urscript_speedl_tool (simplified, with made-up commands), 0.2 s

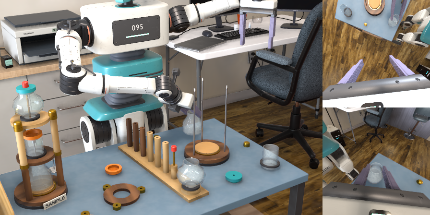R 105 694 1609, 42 65 63, 83 0 -55, 47. L 354 451 1697, 0 100 0, -86 0 51, 100. Base. Camera 779, -1 39 92, 100 2 0

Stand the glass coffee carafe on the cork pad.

right: speedl(in_tool([0.054, 0.000, -0.046, 0.00, 0.00, 0.00]), a=5)
right: rq_move(179)
left: speedl(in_tool([0.000, 0.000, 0.000, 0.00, 0.00, 0.00]), a=5)
left: rq_move(56)
set_base([0.000, 0.000, 0.00])
